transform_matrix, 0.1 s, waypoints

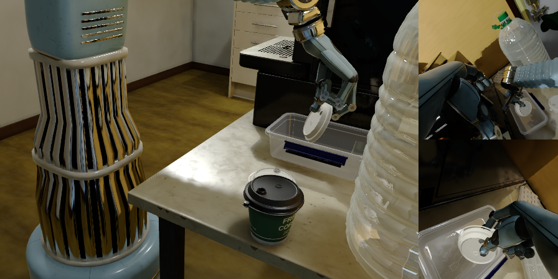R 688 41 122, -32 -17 -93, 84 42 -36, 3, tips 16 77 126, 26 96 127, 7 96 128, -9 63 68, -21 61 59. L 486 49 450, 0 0 -100, -100 0 0, 108, tips 16 -23 126, 25 -155 127, 6 -155 127, -11 -156 122, -28 -156 103. Camera 879 -752 410, -46 78 -43, 85 52 4
right matrix: -0.449 0.835 -0.317 0.688 0.893 0.418 -0.165 0.041 -0.005 -0.358 -0.934 0.122; gripper: 0.003; thumb: 0.016 0.077 0.126; index: 0.026 0.096 0.127; middle: 0.007 0.096 0.128; ring: -0.009 0.063 0.068; little: -0.021 0.061 0.059
left matrix: 0.000 -1.000 0.001 0.486 -1.000 0.000 0.002 0.049 -0.002 -0.001 -1.000 0.450; gripper: 0.108; thumb: 0.016 -0.023 0.126; index: 0.025 -0.155 0.127; middle: 0.006 -0.155 0.127; ring: -0.011 -0.156 0.122; little: -0.028 -0.156 0.103

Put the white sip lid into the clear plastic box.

right matrix: -0.442 0.841 -0.311 0.690 0.897 0.415 -0.152 0.044 0.001 -0.347 -0.938 0.087; gripper: 0.001; thumb: 0.016 0.078 0.126; index: 0.026 0.095 0.127; middle: 0.007 0.096 0.127; little: -0.020 0.061 0.060
left matrix: 0.000 -1.000 -0.001 0.485 -1.000 0.000 0.000 0.048 0.000 0.001 -1.000 0.450
